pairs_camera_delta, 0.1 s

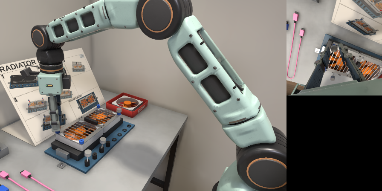R -291 89 693, -9 90 42, -19 -43 88, 30. Base. Camera 505, 9 -90 -42

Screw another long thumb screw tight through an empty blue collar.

position x=+0 y=-4 z=-2 rotation rx=+2.5 ry=-24.8 rz=-11.4
